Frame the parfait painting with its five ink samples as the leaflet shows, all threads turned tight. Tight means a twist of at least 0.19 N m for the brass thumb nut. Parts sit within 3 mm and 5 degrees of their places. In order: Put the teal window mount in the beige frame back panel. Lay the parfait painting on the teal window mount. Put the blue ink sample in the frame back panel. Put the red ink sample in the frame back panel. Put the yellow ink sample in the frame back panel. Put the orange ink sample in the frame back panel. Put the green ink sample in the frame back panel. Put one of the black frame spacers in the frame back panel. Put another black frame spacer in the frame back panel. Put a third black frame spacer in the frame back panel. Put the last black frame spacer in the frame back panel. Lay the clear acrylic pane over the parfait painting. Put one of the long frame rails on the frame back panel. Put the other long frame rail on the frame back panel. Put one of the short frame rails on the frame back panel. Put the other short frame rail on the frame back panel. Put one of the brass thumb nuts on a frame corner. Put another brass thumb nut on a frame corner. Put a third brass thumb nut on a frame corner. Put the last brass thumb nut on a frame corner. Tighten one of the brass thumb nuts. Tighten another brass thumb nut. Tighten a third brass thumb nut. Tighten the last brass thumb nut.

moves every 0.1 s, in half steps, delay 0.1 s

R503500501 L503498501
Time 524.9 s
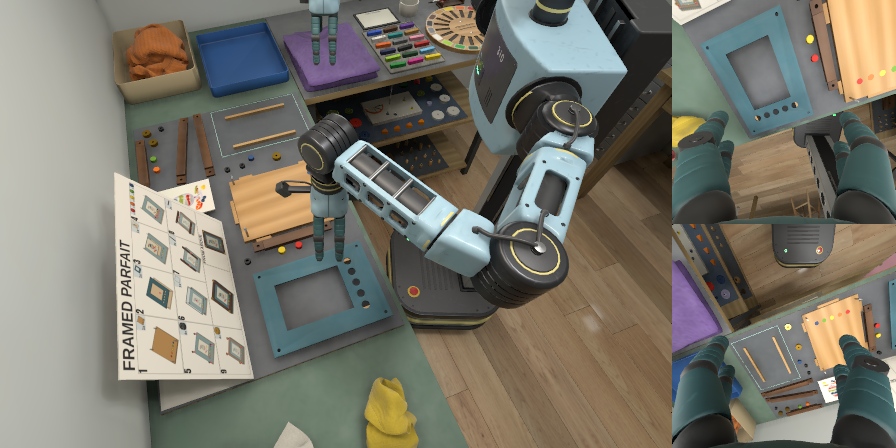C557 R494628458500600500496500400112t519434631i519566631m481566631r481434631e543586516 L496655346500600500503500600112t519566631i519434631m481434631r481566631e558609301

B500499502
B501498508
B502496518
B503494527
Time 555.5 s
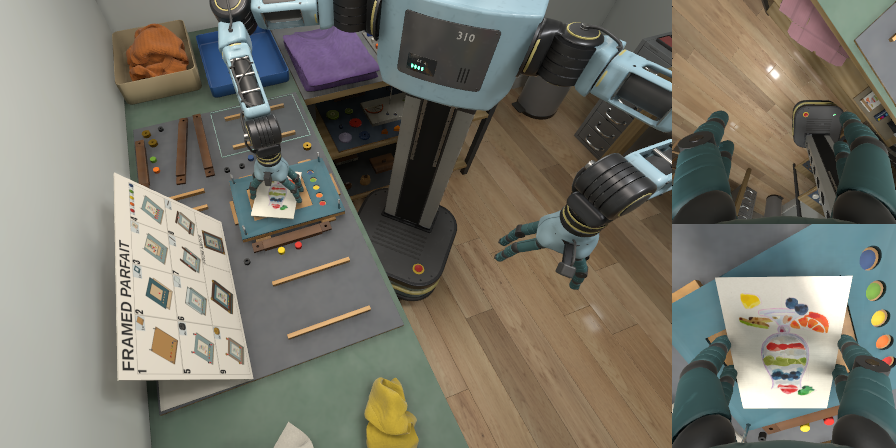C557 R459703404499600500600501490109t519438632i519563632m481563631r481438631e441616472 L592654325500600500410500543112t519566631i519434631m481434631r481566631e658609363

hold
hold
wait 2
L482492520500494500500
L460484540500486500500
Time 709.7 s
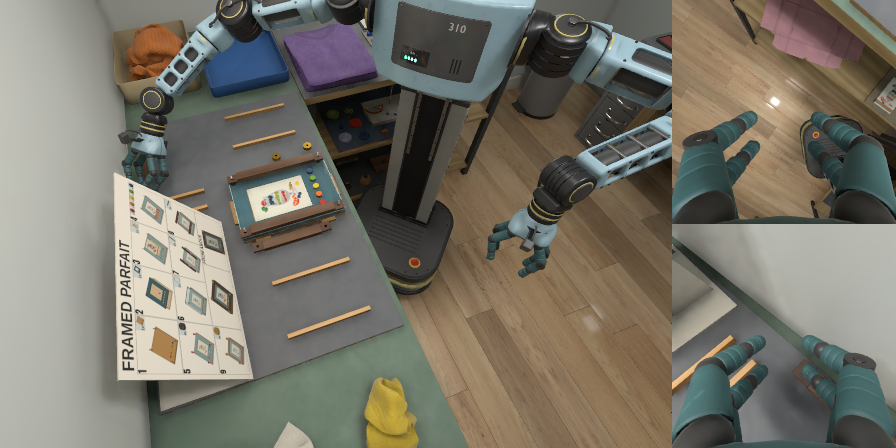C557 R367700410472567431411508544037t519473631i519527631m481527631r481474631e441628484 L594683342486597480418500558055t519535631i519465631m481465631r481535631e669614385

R501512502
R503508501
hold
R505500502e502508506
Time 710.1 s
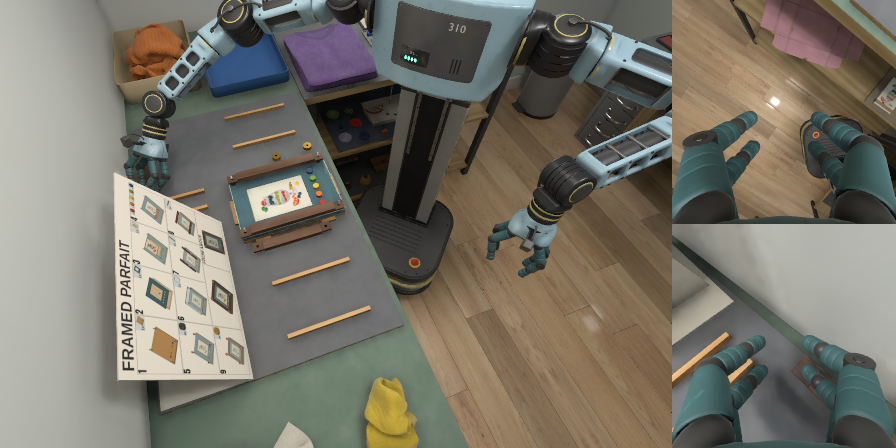C557 R367702411472567431411508544037t519473631i519527631m481527631r481474631e441629483 L594683342486597480418500558055t519535631i519465631m481465631r481535631e669614385

R512500502
R519500503
R528498504
R536498504m500499500
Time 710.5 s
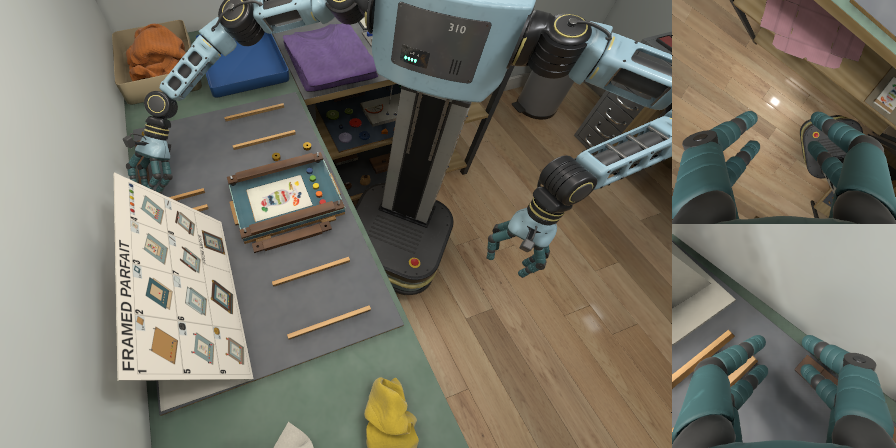C557 R370702411472567431411508544037t519473631i519527631m481527631r481474631e441629486 L594683342486597480418500558055t519535631i519465631m481465631r481535631e669614386

R541498505e504486535
R543498504e506488534
R543498504
R545498503
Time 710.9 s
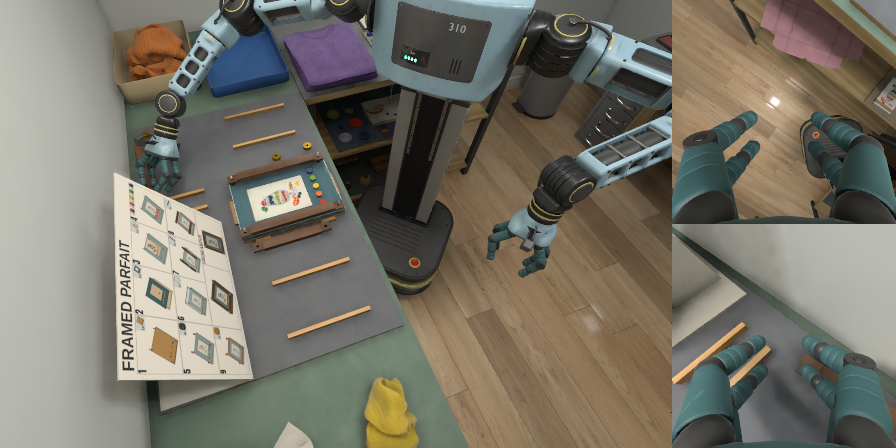C557 R376702411472567431411508544037t519473631i519527631m481527631r481474631e442626493 L594683342486597480418500558055t519535631i519465631m481465631r481535631e669614385

R545498505
R545498503
R545498503
R543498504
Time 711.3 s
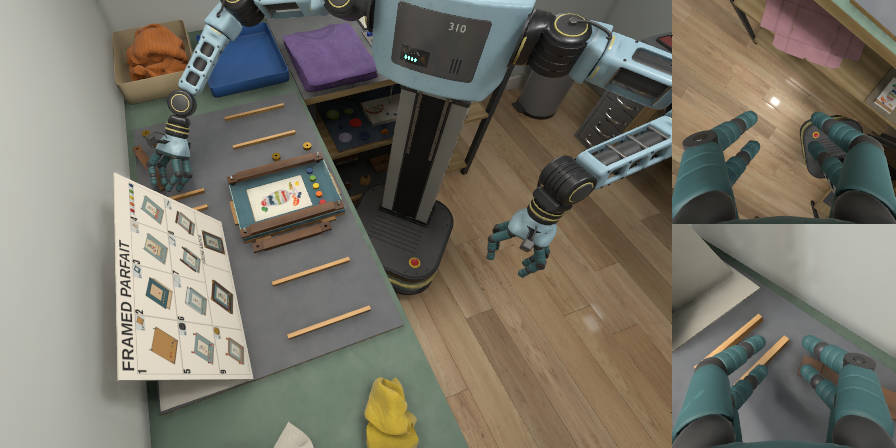C557 R384702412472567431411508544037t519473631i519527631m481527631r481474631e442622497 L594683342486597480418500558055t519535631i519465631m481465631r481535631e669614385

R545500505
R544498506
R545498503
R543498504
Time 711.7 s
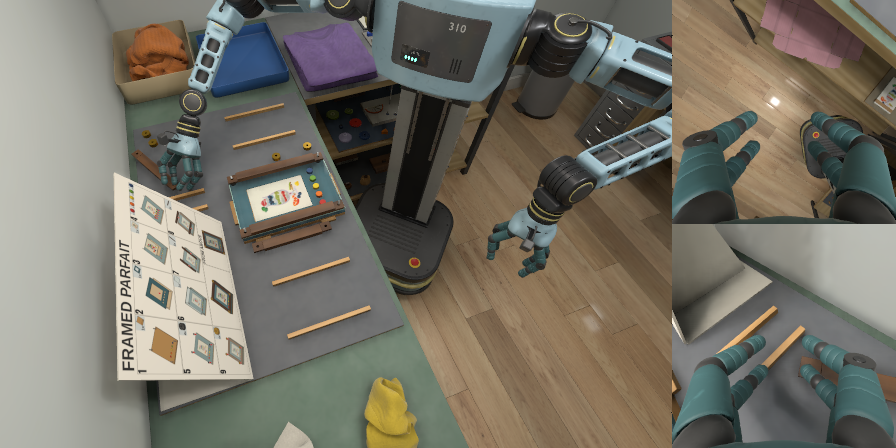C557 R391702413472567431411508544037t519473631i519527631m481527631r481474631e443618500 L594683342486597480418500558055t519535631i519465631m481465631r481535631e669614385

R543498504
R544500506
R541500505
R529500503
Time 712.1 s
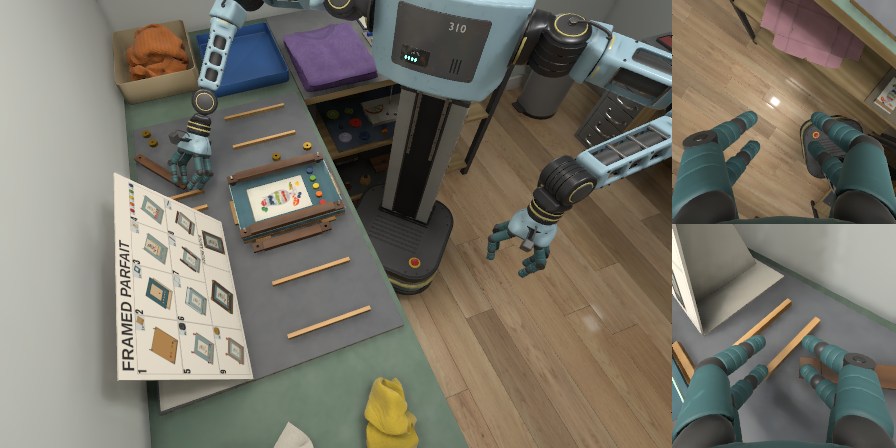C557 R398702414472566431411508544037t519473631i519527631m481527631r481474631e443615502 L594683342486597480418500558055t519535631i519465631m481465631r481535631e669614385

R518498501
R506496500
R502492499
R500484500
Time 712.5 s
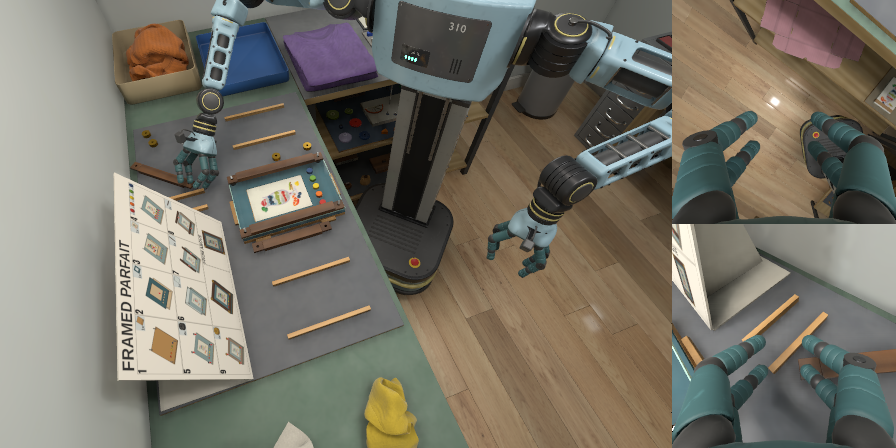C557 R400701414472566430410508544037t519473631i519527631m481526631r481474631e443614502 L594683342486597480418500558055t519535631i519465631m481465631r481535631e669614385

R501476502e499478498 Le500502500
R503468501e498464494 Le500504500
R504466498e497462493
R503474497e498472496
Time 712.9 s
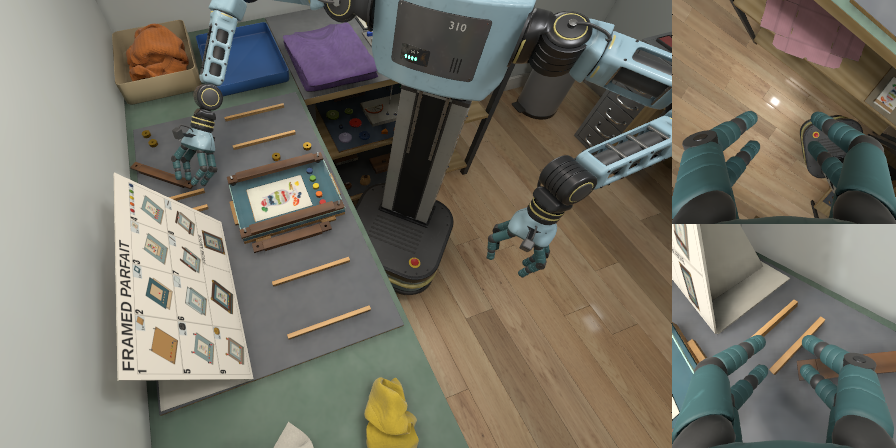C557 R400697414472567431411508544037t519473631i519527631m481526631r481474631e443609502 L594683342486597480418500558055t519535631i519465631m481465631r481535631e669614385

R501484497e498486496
Re500496500
hold
hold
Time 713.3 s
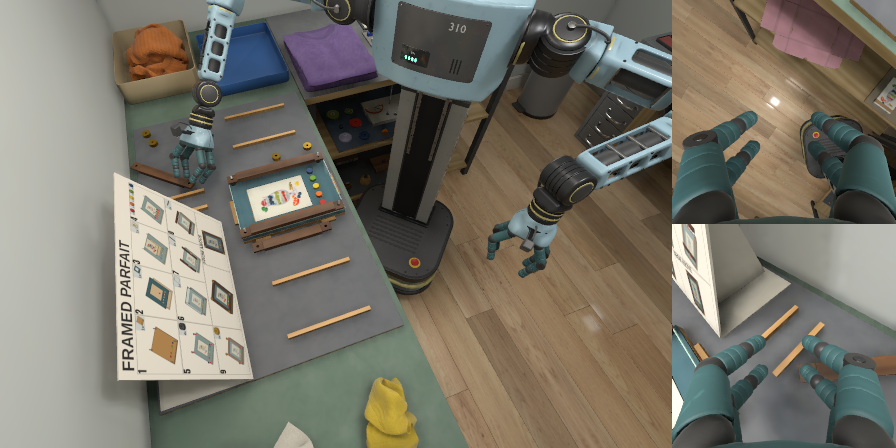C557 R400695413472567431411508544037t519473631i519527631m481526631r481474631e443608502 L594683342486597480418500558055t519535631i519465631m481465631r481535631e669615386

hold
hold
R503470503
R508438503502500499500
R521396504507502497500
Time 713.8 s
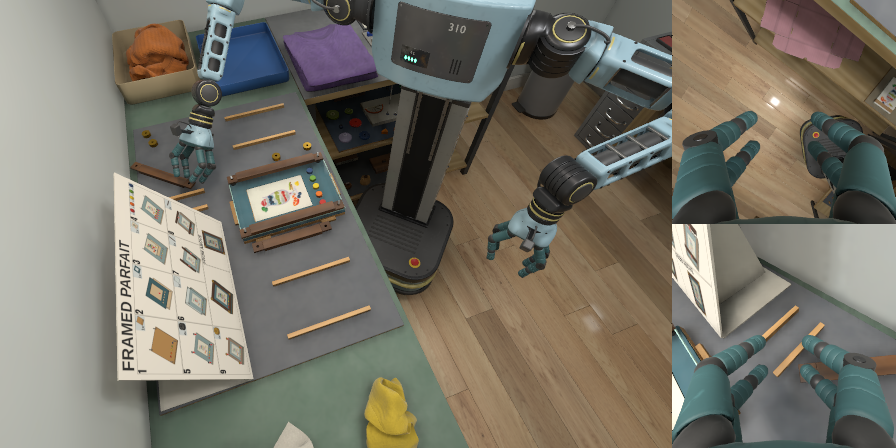C557 R400691413472567431411508544037t519473631i519527631m481526631r481474631e443604502 L594683342486597480418500558055t519535631i519465631m481465631r481535631e669615386

R541374505514504492500
R575372503525506487500
R606390504534508484500
R625428504542510480500e594334387
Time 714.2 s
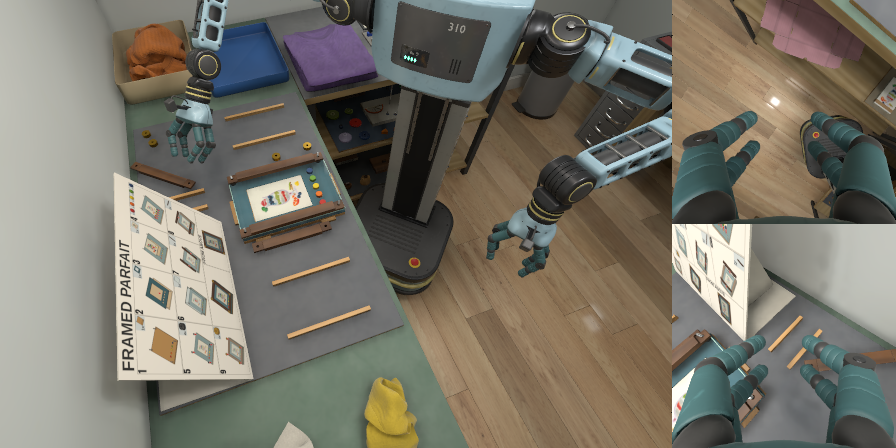C557 R410671415474576440413508548037t519473631i519527631m481526631r481474631e452574493 L594683342486597480418500558055t519535631i519465631m481465631r481535631e669615386

R634462505545510477500e586382404
R636486509546510476500e561434444
R636496510549510477500e533470480
R623502514546510481500e506496498
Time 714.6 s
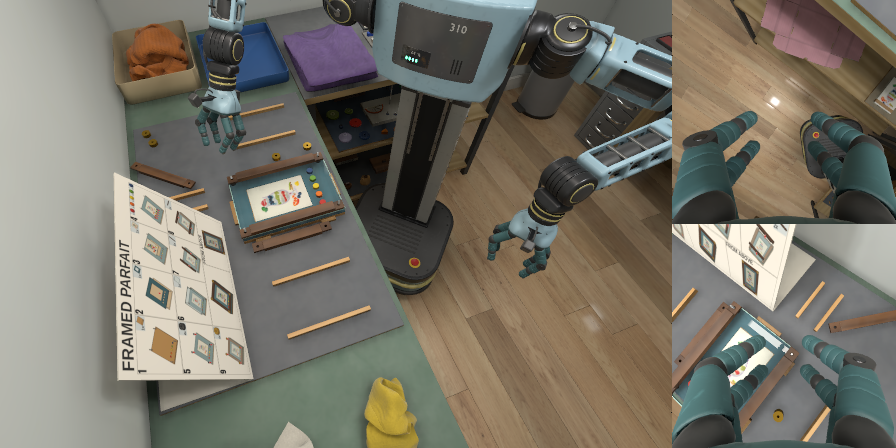C557 R434667416482592464417505555037t519473631i519527631m481526631r481474631e465557480 L594684341486597480418500558055t519535631i519465631m481465631r481535631e669615386

R602508510539508484500e487510499
R570510508525506487500e479516496
R538508504514502492500
hold
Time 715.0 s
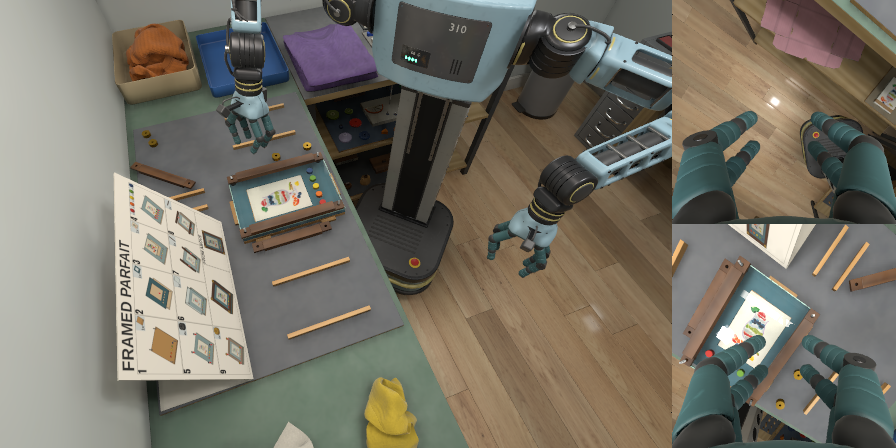C557 R448668418487598482419500559037t519473631i519527631m481526631r481474631e463558479 L594683342486597480418500558055t519535631i519465631m481465631r481535631e669615386

hold
hold
hold
hold
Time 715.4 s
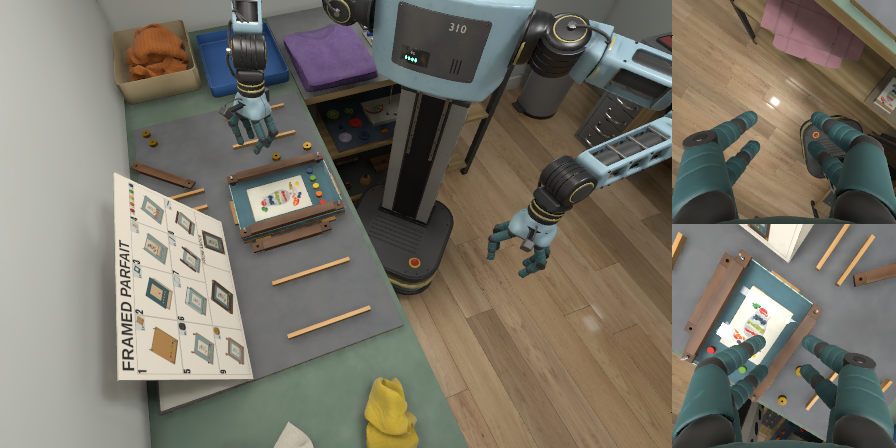C557 R448668418488598483419500559037t519473631i519527631m481526631r481474631e463559479 L594683342486597480418500558055t519535631i519465631m481465631r481535631e669615386

hold
R498500501
hold
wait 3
R500498500498498501500
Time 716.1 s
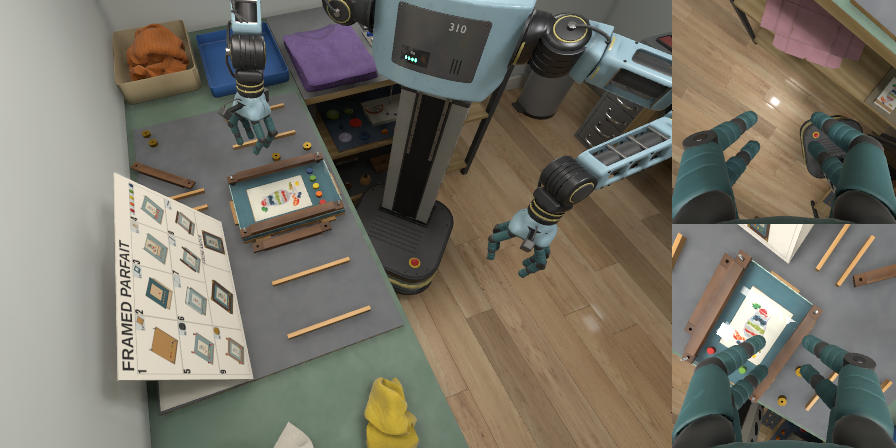C557 R448668418488598483419500559037t519473631i519527631m481526631r481474631e462559479 L594683342486597480418500558055t519535631i519465631m481465631r481535631e669615386

R498498494495490504500
R492496486493478509500
R489492474489462515500
R486486460482448520500e492508512
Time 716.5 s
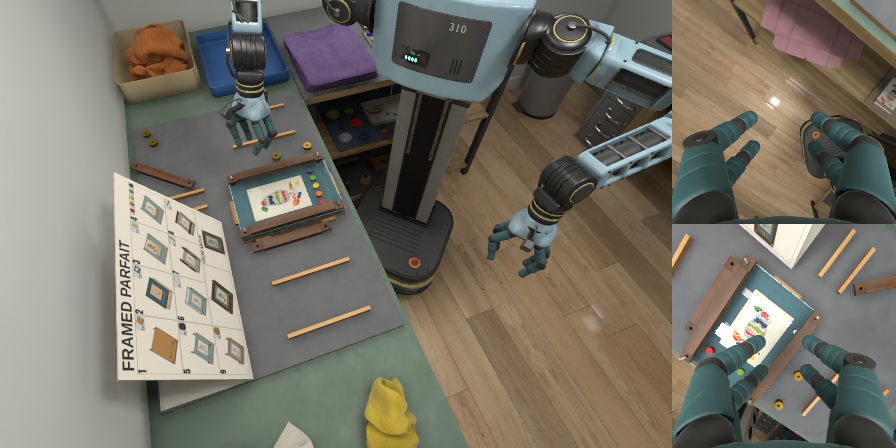C557 R447668415486597478413498550037t519473631i519527631m481526631r481474631e462559479 L594683342486597480418500558055t519535631i519465631m481465631r481535631e669615386

R488480451478434526500e490512517
R491474441474420532500e488512518
R500468433471406540500e490512517
R513460427468394548500e488514518
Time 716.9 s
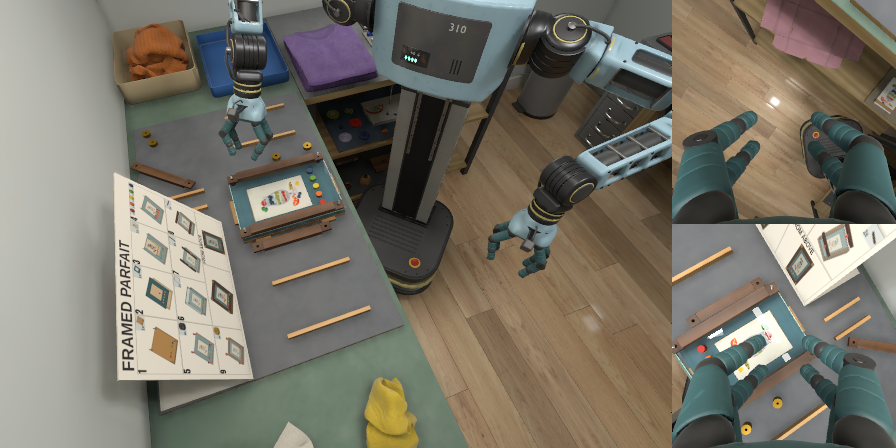C557 R445664405484589458401486509037t519473631i519527631m481526631r481474631e461561482 L594683342486597480418500558055t519535631i519465631m481465631r481535631e669615386

R532454426464382554500e488516522
R553450430463370561500e486518523
R573450441460360566500
R595452458458352572500
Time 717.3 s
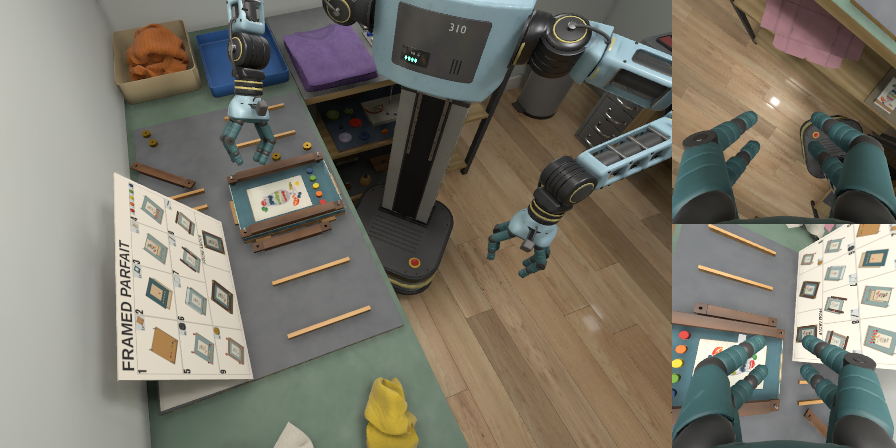C557 R453656392497574433429451449037t519473631i519527631m481526631r481474631e459563486 L594683342486597480418500558055t519535631i519465631m481465631r481535631e669615386

R613458481456344577500
R628466505451338581500e477532529
R634476531446332583500e474540530
R634488557442326585500e467552531
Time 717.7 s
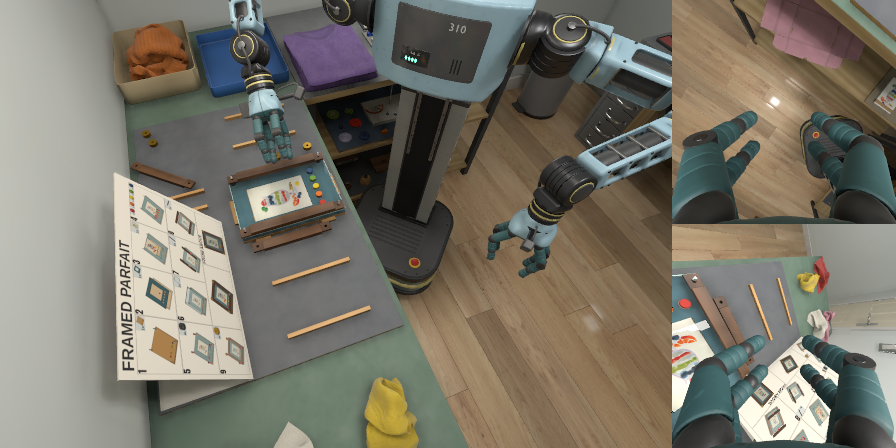C557 R474649390534561428519421442037t519473631i519527631m481526631r481474631e455568491 L594683342486597480418500558055t519535631i519465631m481465631r481535631e669615386

R622500579436322585500e465560530
R599514597429320586500e461572527
R566528602424322583500e459584526
R528540599424326583500e460596523
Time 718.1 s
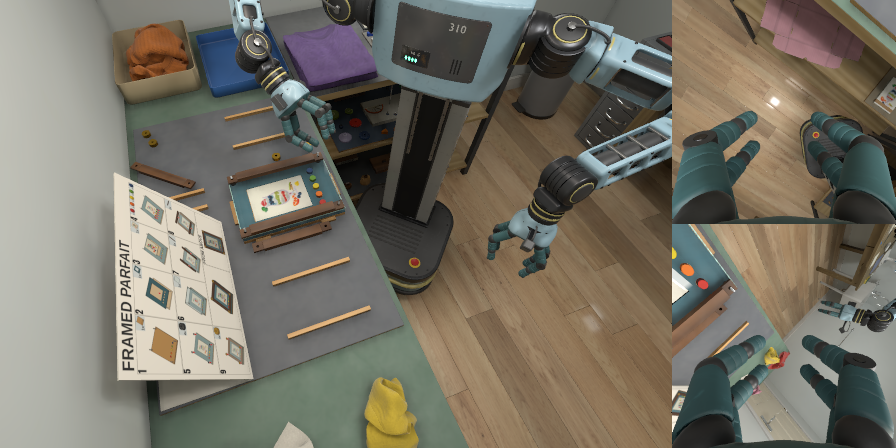C557 R493650406566563458575442531037t519473631i519527631m481526631r481474631e449579496 L594683342486597480418500558055t519535631i519465631m481465631r481535631e669615386

R490550586424332583500e463604520
R456556566427342585500e468612518
R429558543431352583500e474616511
R410554522436364581500e482622508
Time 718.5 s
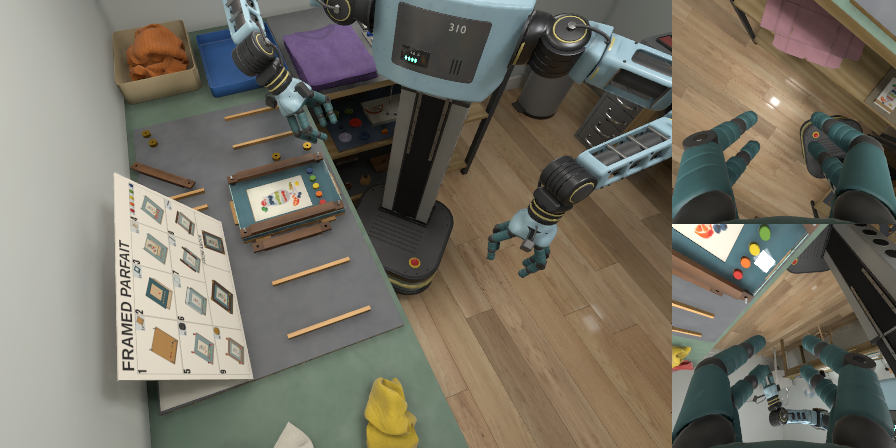C557 R488660418556582486523501597037t519473631i519527631m481526631r481474631e443598499 L594683342486597480418500558055t519535631i519465631m481465631r481535631e669615386

R398544505446380579500e492620508 Le498500496
R392534495456396577500e500616504 Le497500499
R392524491465412573500e507606501
R397516493476426566500e513598499
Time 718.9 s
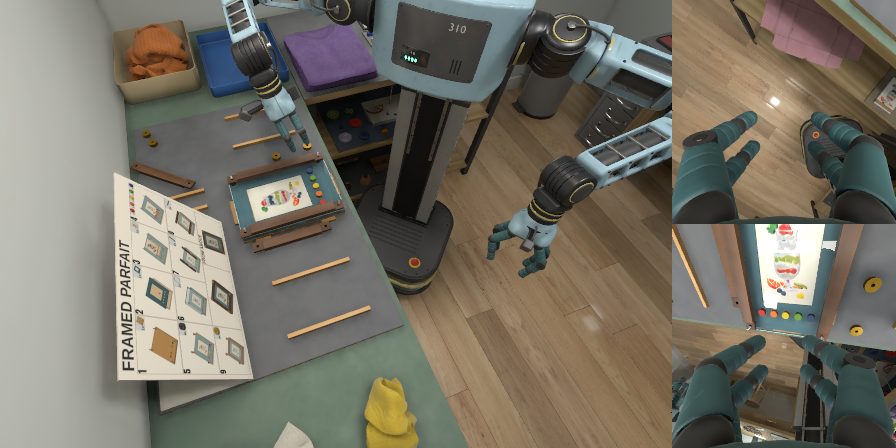C557 R469667417524596487453524585037t519473631i519527631m481526631r481474631e443618500 L594683342486597480418500558055t519535631i519465631m481465631r481535631e669615386

R406510498486442560500e516588498
R416504502493456551500e518576497
R431502505496468543500e518562497
R444500506499476535500e516548496
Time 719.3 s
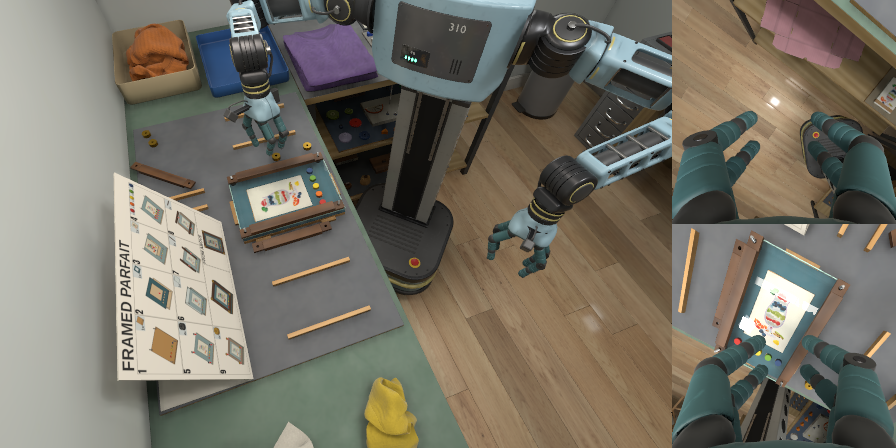C557 R454668417499599483425510565037t519473631i519527631m481526631r481474631e446632500 L594683342486597480418500558055t519535631i519465631m481465631r481535631e669614386

R460500508502484525500e511536495
R474498506502490516500e507522495
hold
hold
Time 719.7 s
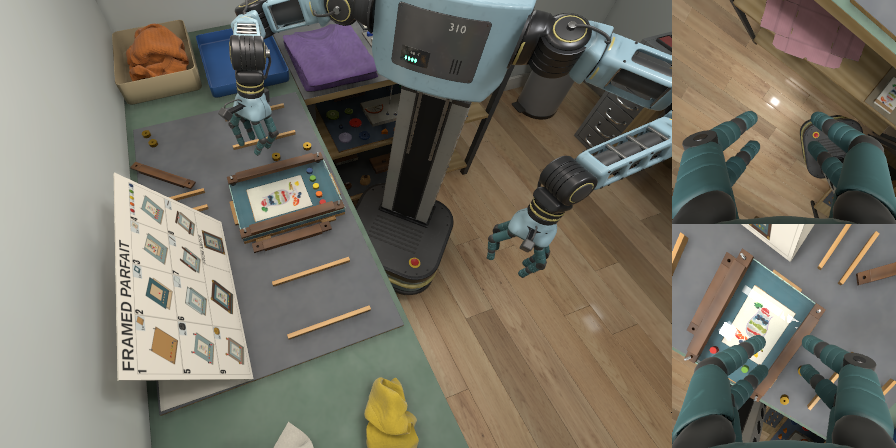C557 R448668417489598483419501559037t519473631i519527631m481526631r481474631e447637499 L594683342486597480418500558055t519535631i519465631m481465631r481535631e669615386

hold
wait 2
R491492504500518500500t500491500i500509500m500510500r500491500e490474502
R482486503502538499500t500489500i500512500m500512500r500488500e481454497
R469484504502566499500e475434491
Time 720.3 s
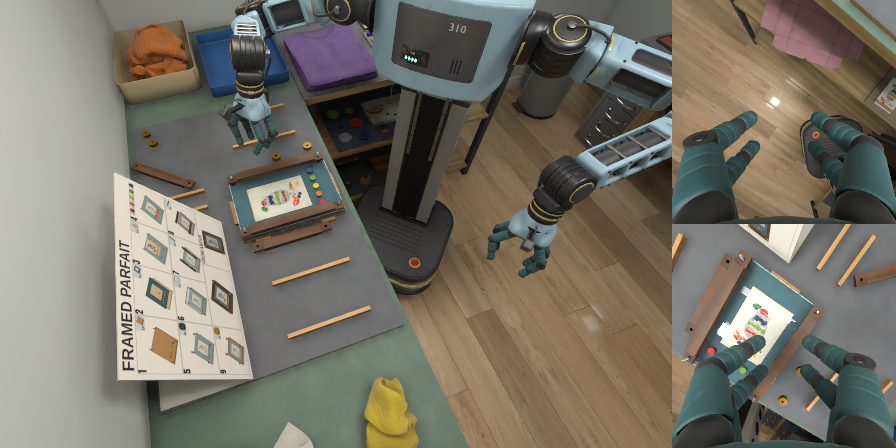C557 R447668417487598484422500563044t519470631i519530631m481530631r481471631e446633499 L594683342486597480418500558055t519535631i519465631m481465631r481535631e669615386

R460488504503584497500i500506500
R452492505503598497500e483472475
R450494504502602495500e487486469
R450496504501604497500e489490468
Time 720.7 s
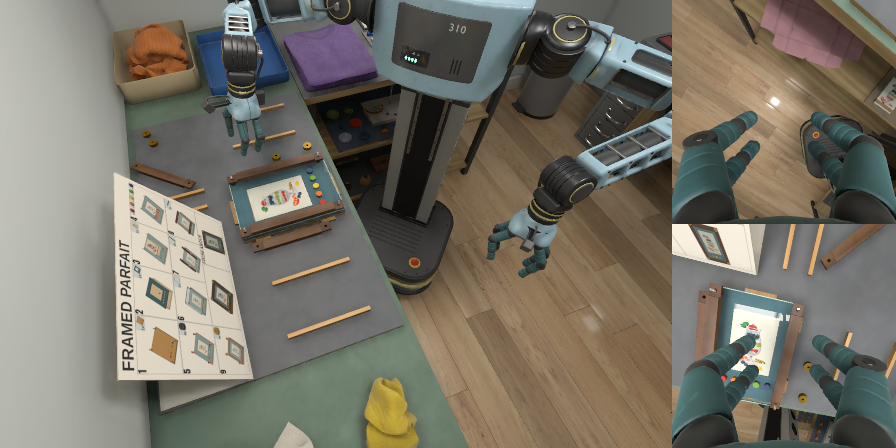C557 R440666418484598493461500592058t519463631i519538631m481538631r481462631e443627496 L594683342486597480418500558055t519535631i519465631m481465631r481535631e669615386

R450498504501604497500e491498473
R448498504498604496500e492498471
R448498504498604496500e494502474
R448498506498604496500e494500474
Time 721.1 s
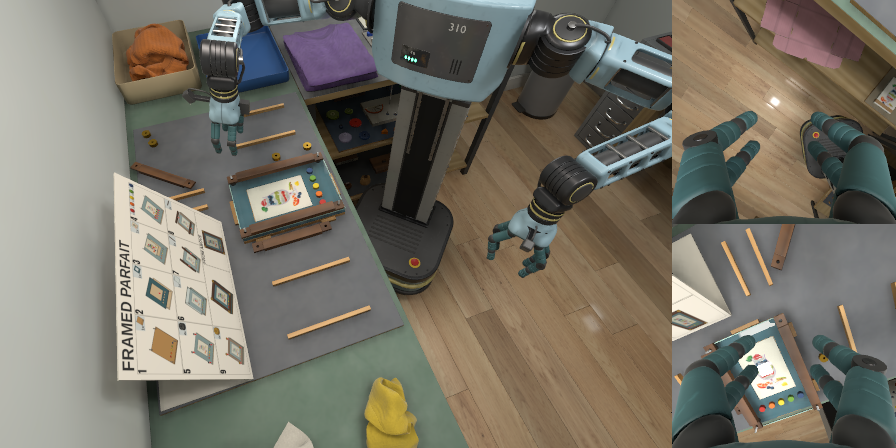C557 R431666418485599503521500598059t519463631i519538631m481538631r481462631e441626491 L594683342486597480418500558055t519535631i519465631m481465631r481535631e669615386

R450500505498604496500e496502474
R448500506497604497500e495498478
R448498504497604499500e496502476
R448498506496604500500e496500480
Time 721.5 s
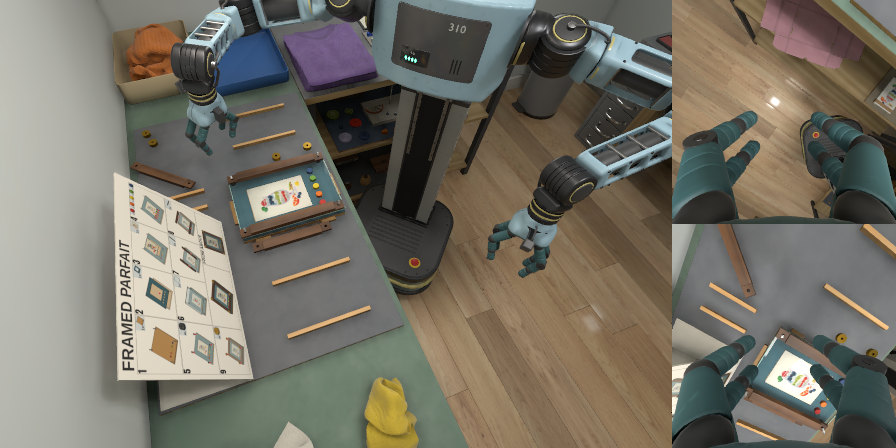C557 R422666419492599509574499567059t519463631i519538631m481538631r481462631e441626487 L594683342486597480418500558055t519535631i519465631m481465631r481535631e669615386

R448498506496602500500e497498482
R448500506496602500500e498496484
R448498506496604500500
R448498506496604502500
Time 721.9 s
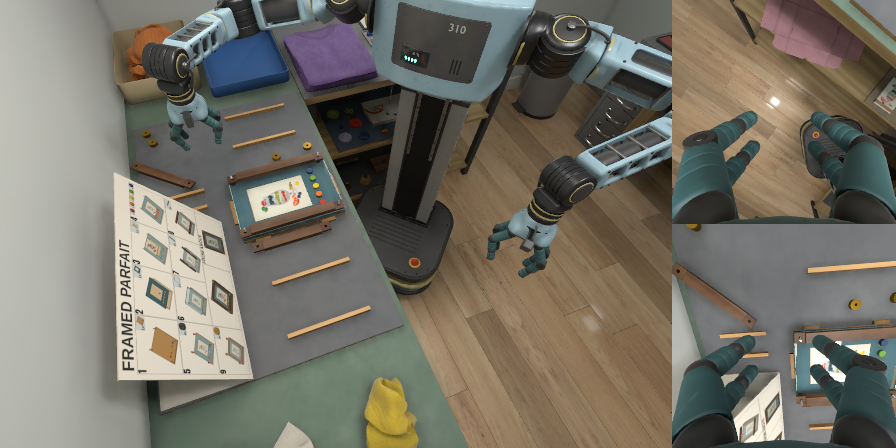C557 R413666420500600510599499512059t519463631i519538631m481538631r481462631e440626484 L594683342486597480418500558055t519535631i519465631m481465631r481535631e669614386

R449498508494604502500
R451498507495602504500
R449500508495604504500
R451498507497604503500
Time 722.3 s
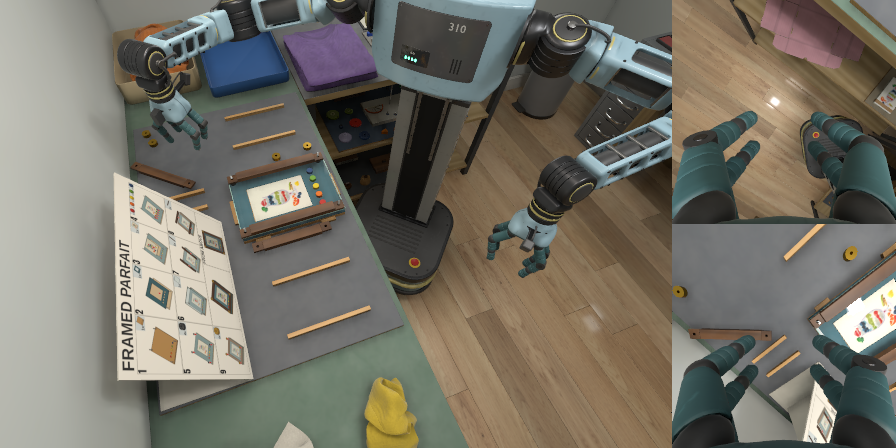C557 R404666420504600506588499452059t519463631i519538631m481538631r481462631e440627482 L594683342486597480418500558055t519535631i519465631m481465631r481535631e669614386

R450500505497604503500
R450502505498604505500
R451508507499602507500
R451522507499602507500
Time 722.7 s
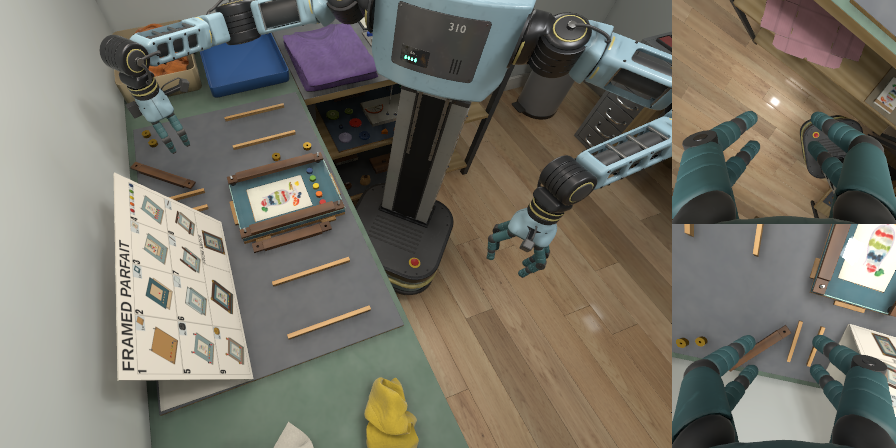C557 R397666421505600502550499414059t519463631i519538631m481538631r481462631e440627479 L594683342486597480418500558055t519535631i519465631m481465631r481535631e669614386

R453542507499602507500
R457576505500594504500
R461604505500582504500
R472624505502560504500e516544472
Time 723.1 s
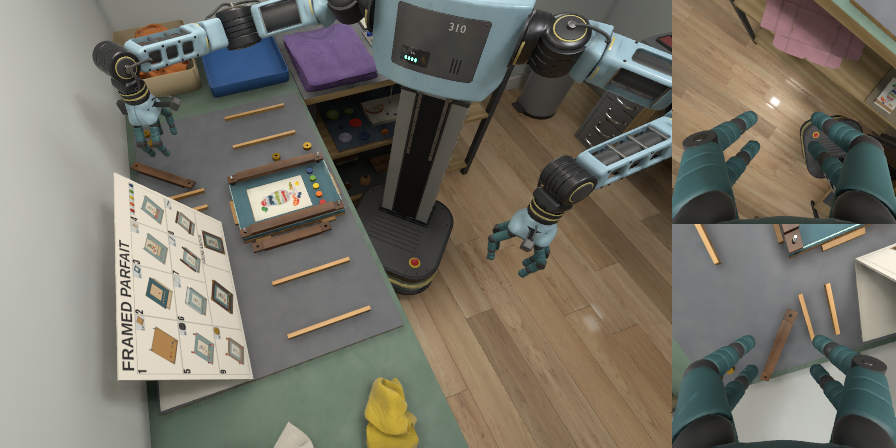C557 R387675422502600499487500401059t519463631i519538631m481538631r481462631e441630474 L594683342486597480418500558055t519535631i519465631m481465631r481535631e669614386

R482628503500540504500
R493612503502520504500
R498590501
R501554502501502502500
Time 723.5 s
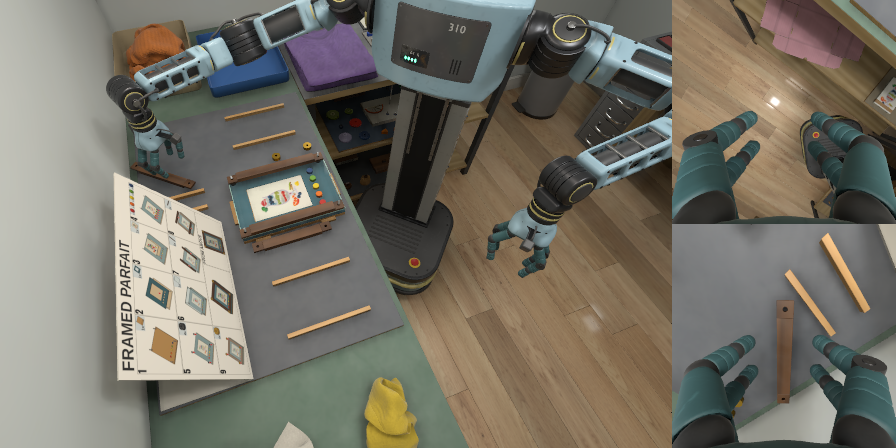C557 R384695422501600500463500407059t519463631i519538631m481538631r481462631e444637469 L594683342486597480418500558055t519535631i519465631m481465631r481535631e669615386

R503526501
hold
hold
hold
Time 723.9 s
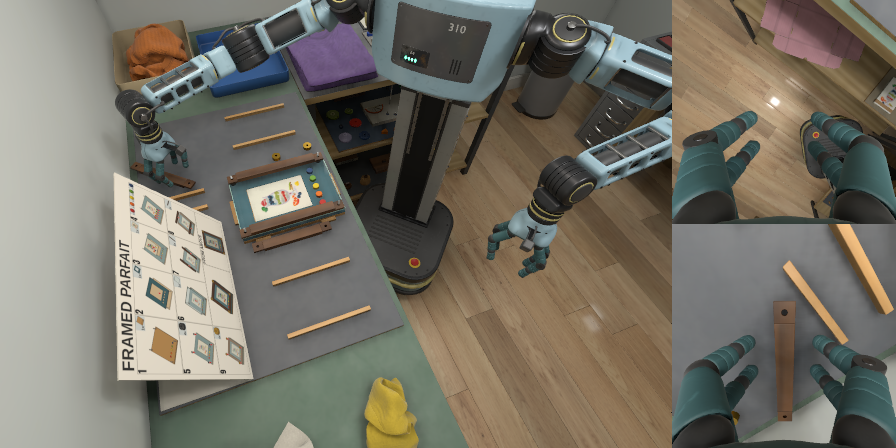C557 R384701422501600500463500407059t519463631i519538631m481538631r481462631e444638468 L594683342486597480418500558055t519535631i519465631m481465631r481535631e669615386

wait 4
R503496501
hold
hold
hold
R503516501t500505500i500495500m500495500r500505500
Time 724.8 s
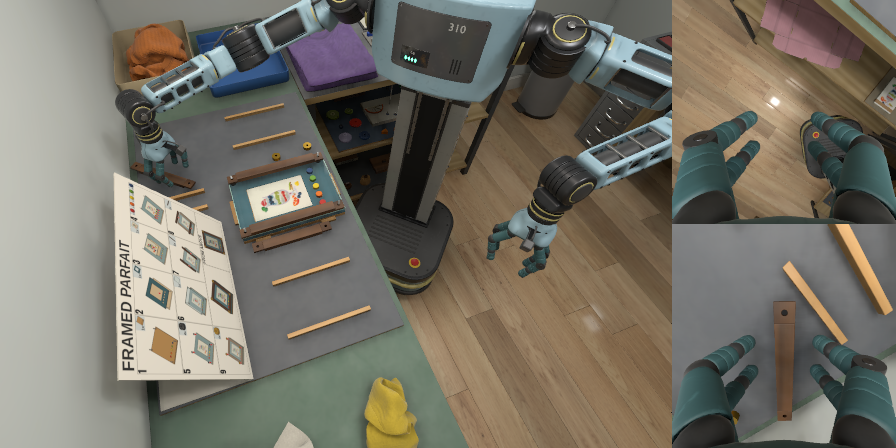C557 R384700422501600500463500407059t519463631i519538631m481538631r481462631e444638469 L594683342486597480418500558055t519535631i519465631m481465631r481535631e669615386

R503532501
R503540501t500505500i500495500
R501534502t500505500i500495500m500495500r500505500
R501522502499500503500t500505500i500495500m500495500r500505500
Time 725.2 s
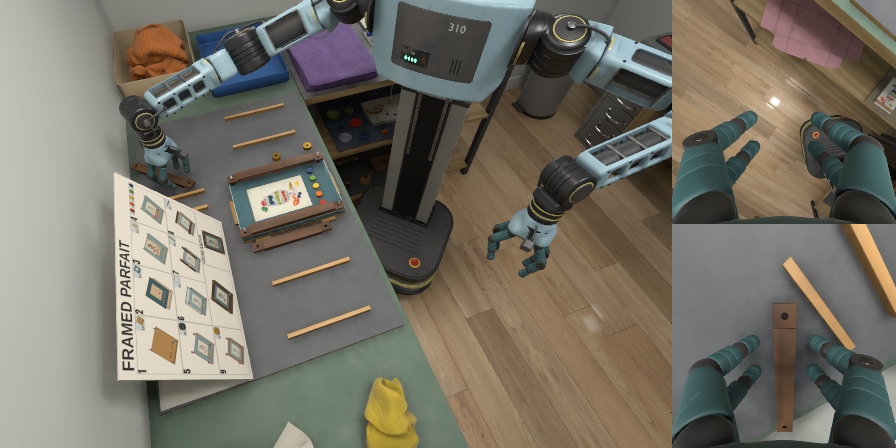C557 R384706422501600500463500407048t519468631i519533631m481533631r481467631e445639466 L594683342486597480418500558055t519535631i519465631m481465631r481535631e669615386

R502512504t500505500i500495500m500495500r500505500
Rt500505500i500495500m500495500r500505500
R503500501t500505500i500495500m500494500r500505500
Rt500505500i500495500m500494500r500506500
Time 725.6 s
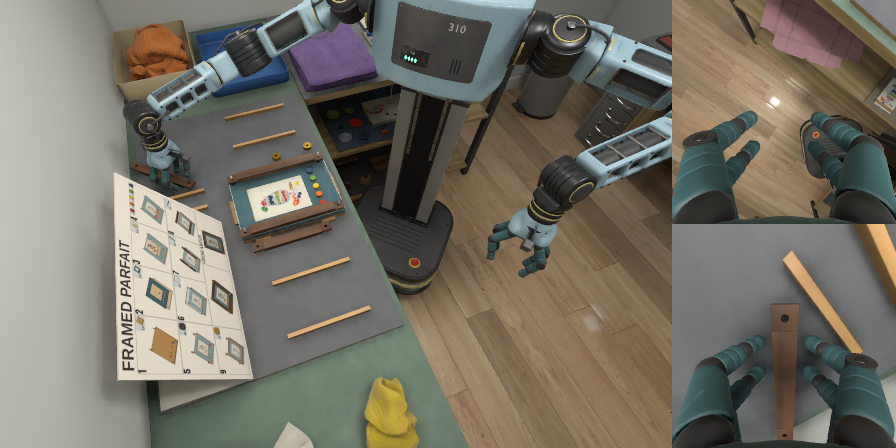C557 R384708422500600499463499407037t519474631i519527631m481528631r481472631e445640467 L594683342486597480418500558055t519535631i519465631m481465631r481535631e669615386

Rt500506500i500495500m500494500r500506500
Rt500506500i500495500m500494500r500506500
Rt500506500i500495500m500494500r500506500
Rt500506500i500495500m500494500r500506500
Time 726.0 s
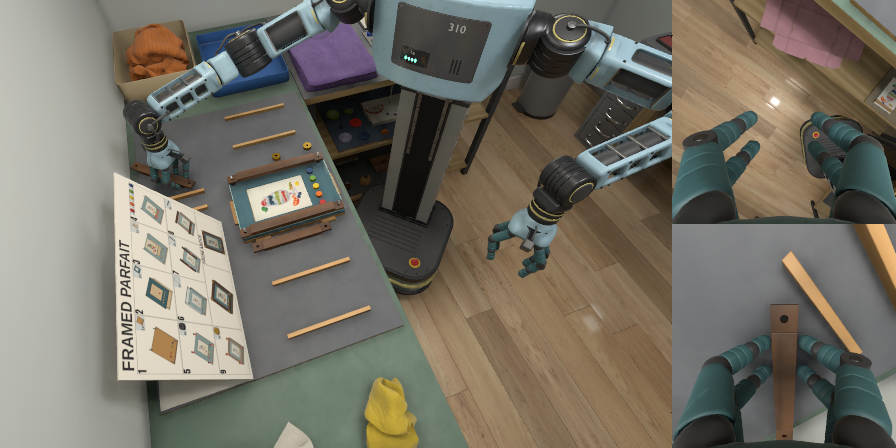C557 R384708422500600499463499407025t519481631i519522631m481521631r481479631e445640467 L594683342486597480418500558055t519535631i519465631m481465631r481535631e669615386

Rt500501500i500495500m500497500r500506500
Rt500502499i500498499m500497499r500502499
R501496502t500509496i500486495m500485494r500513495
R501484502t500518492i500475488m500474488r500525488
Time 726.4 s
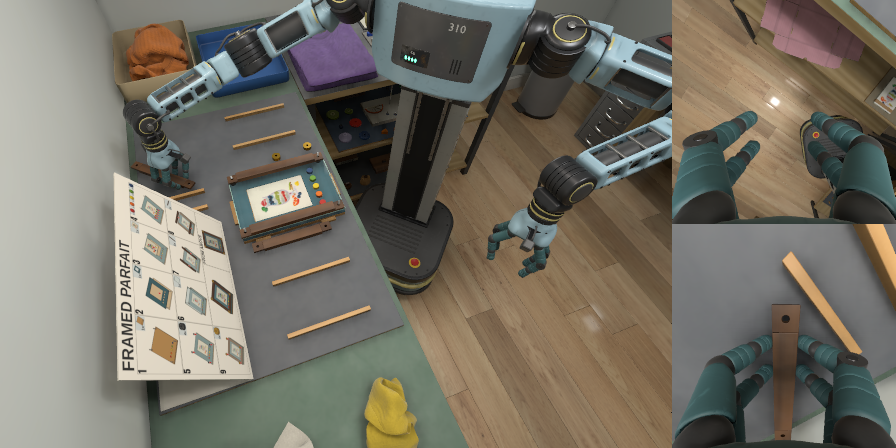C557 R384708422500600500463499407022t519482631i519521631m481519631r481481631e445640467 L594683342486597480418500558055t519535631i519465631m481465631r481535631e669615386

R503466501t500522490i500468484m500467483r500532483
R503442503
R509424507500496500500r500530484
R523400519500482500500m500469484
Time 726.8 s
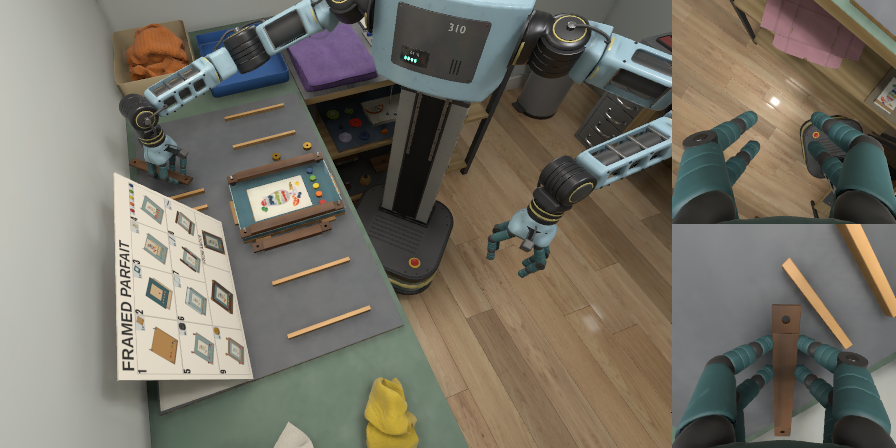C557 R384700422499600500464499407019t519484630i519519631m481518631r481482631e444638470 L594683342486597480418500558055t519535631i519465631m481465631r481535631e669615386

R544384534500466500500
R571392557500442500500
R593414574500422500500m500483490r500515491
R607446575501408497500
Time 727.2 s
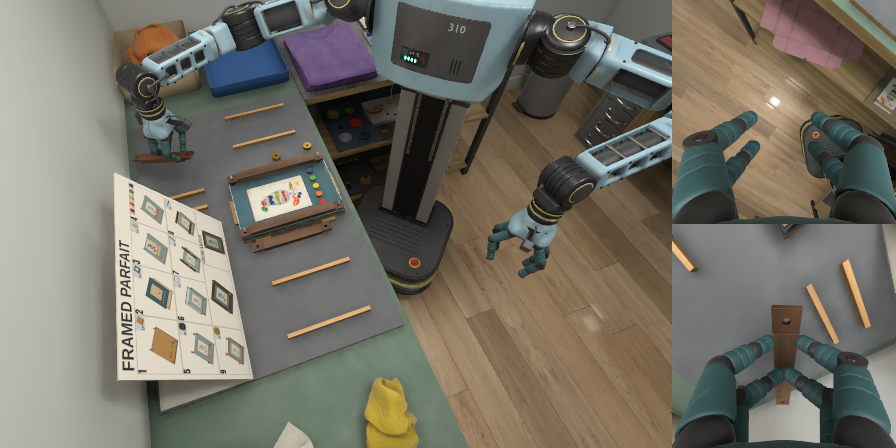C557 R393683430498600499491499400019t519484630i519520631m481506626r481495626e442629491 L594683342486597480418500558055t519535631i519465631m481465631r481535631e669615386

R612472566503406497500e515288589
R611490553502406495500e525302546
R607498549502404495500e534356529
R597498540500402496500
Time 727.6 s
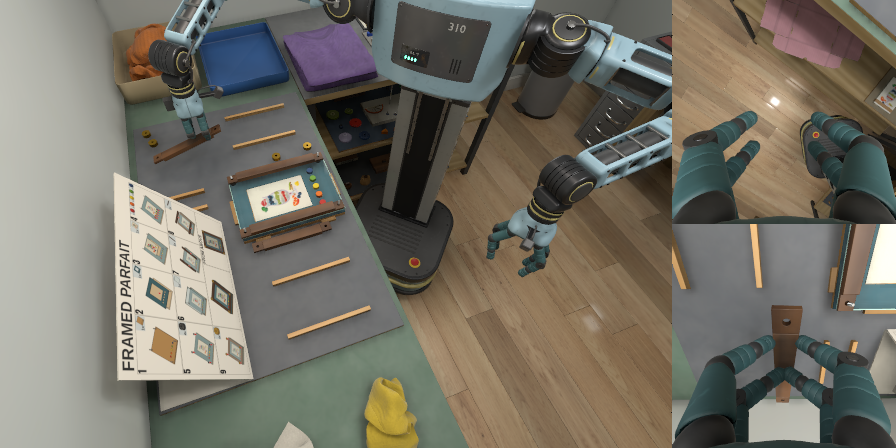C557 R411679440498600500545501411019t519484630i519520631m481506626r481495626e445596503 L594683342486597480418500558055t519535631i519465631m481465631r481535631e669615386

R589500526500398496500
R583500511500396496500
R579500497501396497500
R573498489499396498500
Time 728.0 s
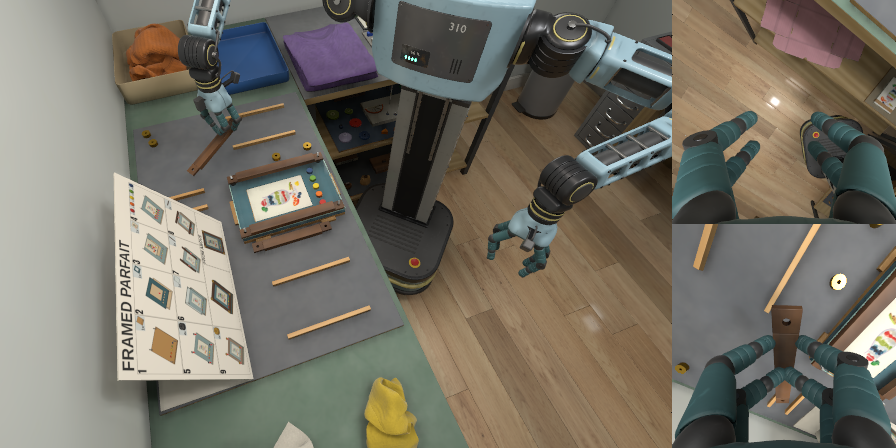C557 R426680443500600500588500452019t519484630i519519631m481506626r481495626e449588506 L594683342486597480418500558055t519535631i519465631m481465631r481535631e669614386

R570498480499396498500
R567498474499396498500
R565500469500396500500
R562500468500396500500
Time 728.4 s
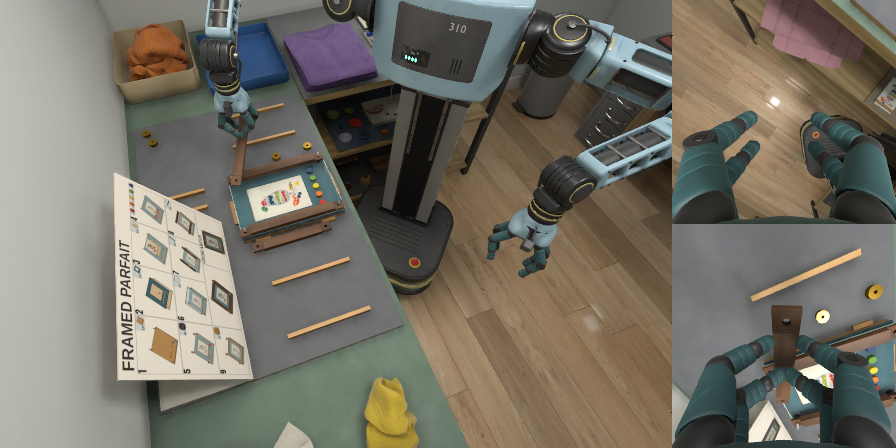C557 R437679439500600500599500512019t519484630i519519631m481506626r481495626e449589506 L594683342486597480418500558055t519535631i519465631m481465631r481535631e669614386

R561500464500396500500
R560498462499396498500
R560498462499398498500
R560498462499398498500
